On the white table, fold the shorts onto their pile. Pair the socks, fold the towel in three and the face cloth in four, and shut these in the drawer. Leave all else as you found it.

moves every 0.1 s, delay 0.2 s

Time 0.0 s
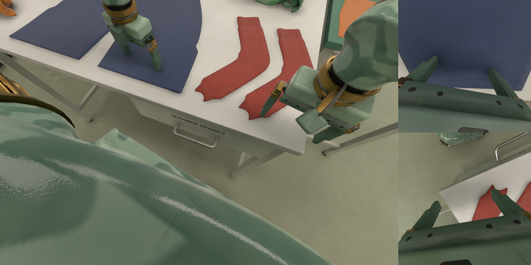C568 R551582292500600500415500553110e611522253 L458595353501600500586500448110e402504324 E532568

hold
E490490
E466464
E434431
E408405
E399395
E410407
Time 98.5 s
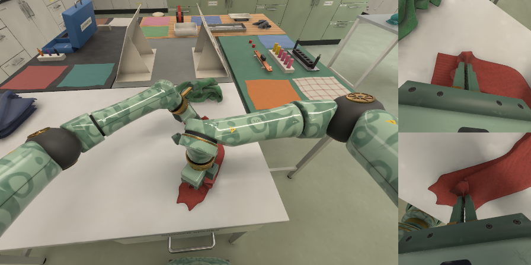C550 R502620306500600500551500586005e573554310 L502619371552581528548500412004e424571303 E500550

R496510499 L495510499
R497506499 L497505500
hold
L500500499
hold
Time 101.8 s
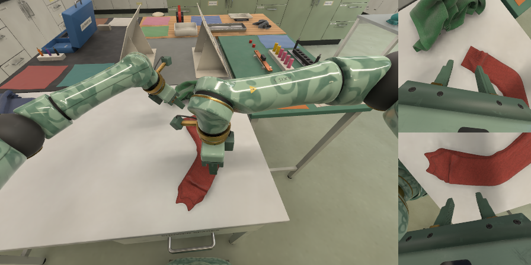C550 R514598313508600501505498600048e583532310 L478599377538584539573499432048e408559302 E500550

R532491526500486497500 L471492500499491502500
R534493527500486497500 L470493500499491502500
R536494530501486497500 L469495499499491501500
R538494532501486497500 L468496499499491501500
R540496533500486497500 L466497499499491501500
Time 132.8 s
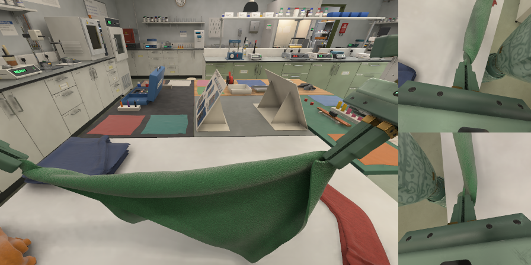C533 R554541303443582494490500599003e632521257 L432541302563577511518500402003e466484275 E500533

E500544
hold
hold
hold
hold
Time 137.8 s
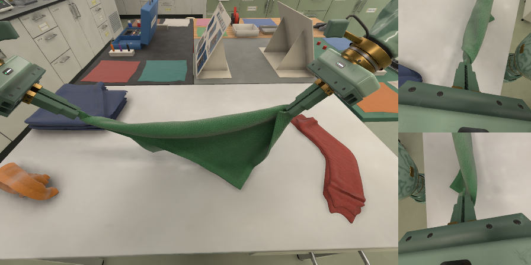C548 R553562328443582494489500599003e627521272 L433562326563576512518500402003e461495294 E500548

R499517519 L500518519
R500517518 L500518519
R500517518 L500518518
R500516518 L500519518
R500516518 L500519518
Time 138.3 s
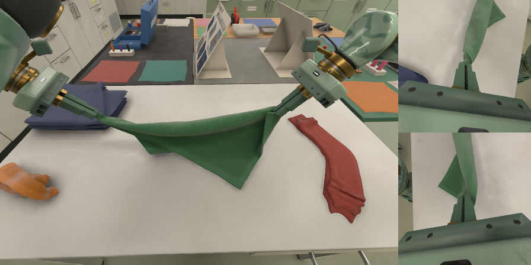C548 R552571337443582494489500599003e623524279 L433571336563576512518500402003e459502299 E500548

R500516518 L500519518
R500516517 L500519518
R500516517 L500520518
R500516517 L499520518
R500516517 L499520519
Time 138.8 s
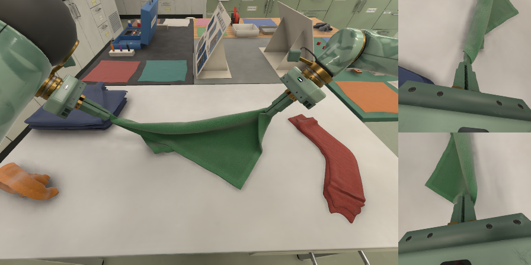C548 R552580347442582494490500599003e618527286 L433582346563577512518500402003e455511304 E500548

R500515518 L500520518
R500515518501501499500 L500520518
R500515517e485505513 L500520518
R500515517 L499520518
R500515517 L499521518
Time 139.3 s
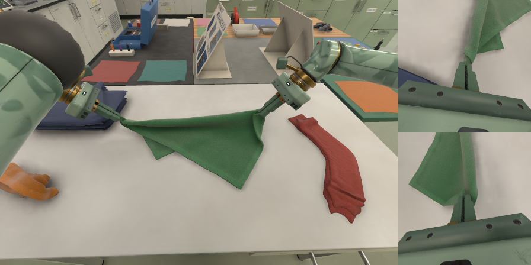C548 R552590358443582494490500600003e609533295 L433595357563577512518500402003e449524308 E500548

R500514516 L500520517
R499508509500500500500 L500511511
L500503503
hold
hold
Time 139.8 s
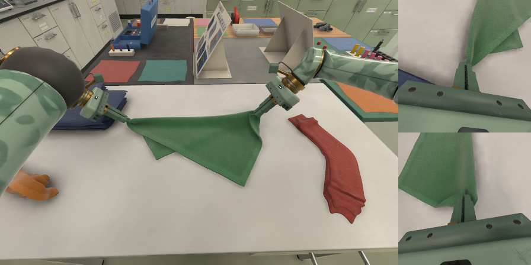C548 R552596365443582494490500599003e602537299 L433603364563576512519500402003e444532310 E500548

hold
R500499500
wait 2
L500499499
hold
L500500499500500500510
L501501499500500500507
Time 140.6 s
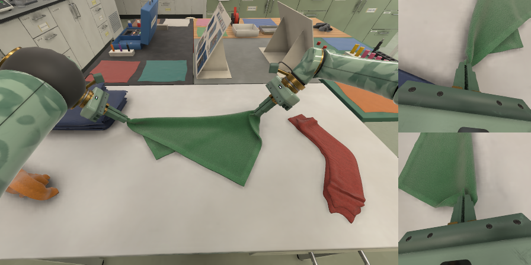C548 R552595365443582494490500599003e602537299 L433603364563577512519500402003e444532310 E500548

L502502499500500500507
L502502499
L501501499500500500510
L500500499
L499497497500500500507
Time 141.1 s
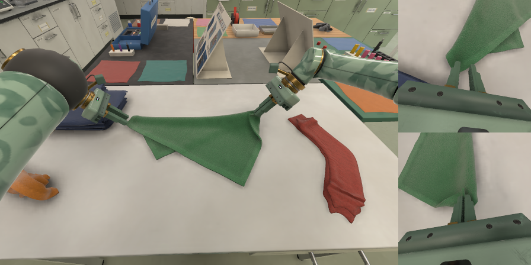C548 R552595365443582494490500599003e602537299 L434604364563577512519500402030e445532310 E500548

L496489495
L493480494500500500507
L492473492
L494470490500500501500
L499472489499499503500
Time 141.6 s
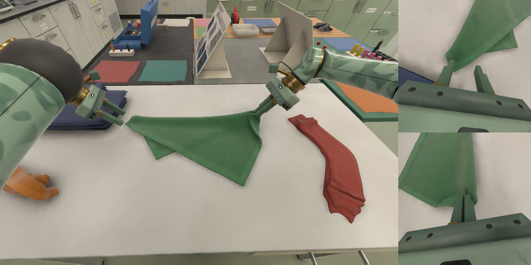C548 R552595365443582494490500599003e602537299 L431597362563577512519500402044e445527309 E500548

L504475488499498505500
L508477487499497506500
L512477485498497506500
L517478484498498505500
Re500500500 L521478483499498505500e530477483
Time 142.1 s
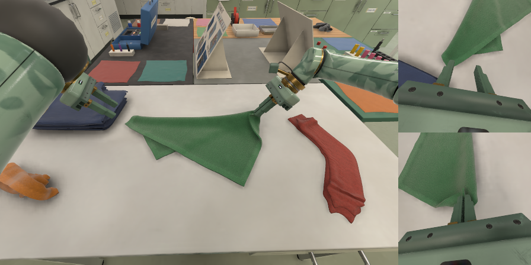C548 R552595365443582494490500599003e602537299 L434583355555582513523500403044e457515305 E500548

L524479481499497505500e521460476
L522483483498498504500e510454473
L512491490499500503500e502473484
L503497497
hold
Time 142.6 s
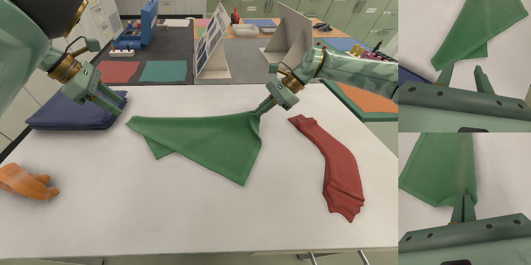C548 R552596365443582494490500599003e602537300 L444574347548587514527501404044e467499295 E500548

hold
hold
hold
L498499501500499500500
L494497504500497500500
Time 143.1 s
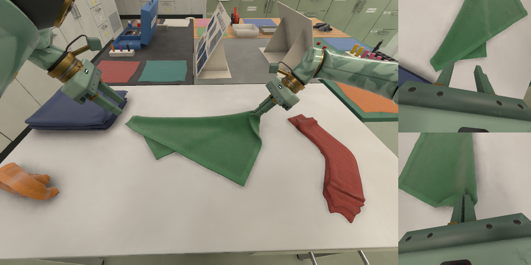C548 R552596365443582494490500599003e602537299 L444574347548587514527500404044e467499294 E500548

L490495507501495501500e498503503
L486493511502493501500e498505504
L482490514503491501500e496506505
L477488516503489502500e495507506
L473485518504488502500e495509507
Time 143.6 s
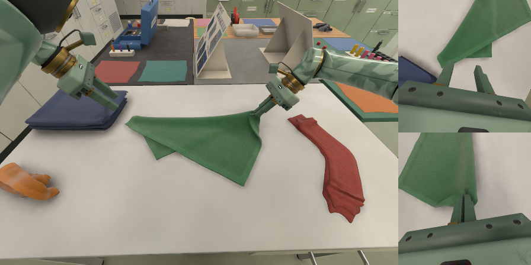C548 R552596365443582494490500599003e602537299 L438571352545587521537503407044e465500296 E500548

L470482520505487503500e493511509
L467480521505486503500e493511508
L467477522506485503500e493512508
L467474521506485504500e493513508
L468470521506485504500e492515509
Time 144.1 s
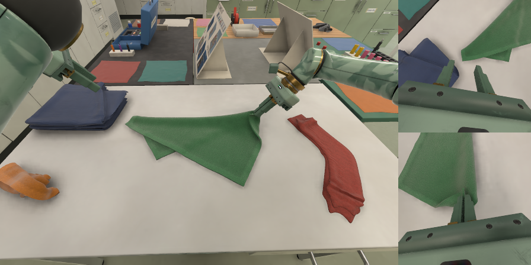C548 R552596365443582494490500599003e602537299 L421561363533586538559512420044e461506300 E500548

L471467521507486504500e492515509
Re500500500 L476465521508487505500e492516508
L482464522507488505500e492518508
L491463522507490504500e493519507
L499464521507491504500e493518507
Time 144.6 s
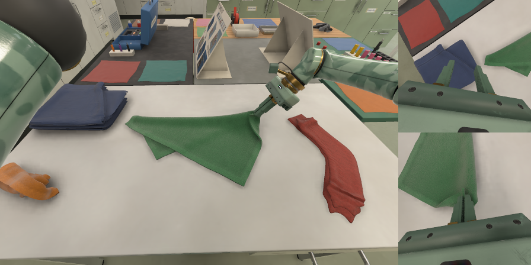C548 R552596365443582494490500599003e602537299 L407545374516583553574525438044e457512304 E500548

L508466521506492504500e494517506
L518471520505494503500e494517506
L526479519503496503500e495518505
L532488518501497503500e494519505
L536498517499498502500e494518504
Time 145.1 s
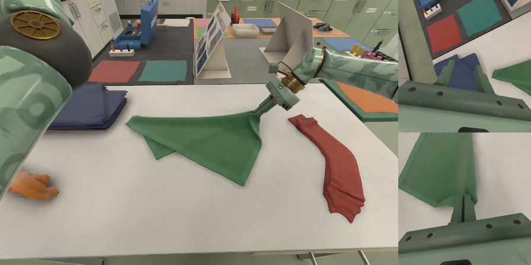C548 R552596365443582494490500599003e602537299 L413527386501579561580536452044e453523308 E500548

L538508514497499501500e495517503
L538516511495499501500e492517503
L537524508494500501500e491519503
L534533505492500500500e491518502
L530539501490499500500e490516502
